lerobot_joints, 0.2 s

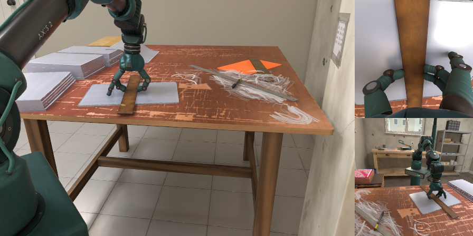R joints -40 58 64 -11 59 -98, 550 493 12, -8 5 -100, -83 54 10, 41, tips 0 -30 129, 35 80 144, 12 29 132, -12 29 132, -35 80 144. Camera 50 -522 391, 52 75 -41, 81 -58 -2
{"j1.pos": -39.9, "j2.pos": 58.0, "j3.pos": 64.0, "j4.pos": -10.5, "j5.pos": 59.3, "j6.pos": -98.1, "grip.pos": 32, "thumb_x.pos": 0.0, "thumb_y.pos": -30.3, "thumb_z.pos": 129.2, "index_x.pos": 34.5, "index_y.pos": 79.9, "index_z.pos": 144.2, "middle_x.pos": 11.5, "middle_y.pos": 28.6, "middle_z.pos": 132.2, "ring_x.pos": -11.5, "ring_y.pos": 28.6, "ring_z.pos": 132.1, "little_x.pos": -34.5, "little_y.pos": 80.0, "little_z.pos": 144.0}

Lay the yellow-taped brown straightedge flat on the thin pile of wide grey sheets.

{"j1.pos": -39.9, "j2.pos": 58.0, "j3.pos": 64.0, "j4.pos": -10.7, "j5.pos": 59.3, "j6.pos": -98.0, "grip.pos": 37, "thumb_x.pos": 0.0, "thumb_y.pos": -36.3, "thumb_z.pos": 131.2, "index_x.pos": 34.5, "index_y.pos": 97.9, "index_z.pos": 133.2, "middle_x.pos": 11.5, "middle_y.pos": 34.6, "middle_z.pos": 134.2, "ring_x.pos": -11.5, "ring_y.pos": 34.6, "ring_z.pos": 134.1, "little_x.pos": -34.5, "little_y.pos": 98.0, "little_z.pos": 133.0}
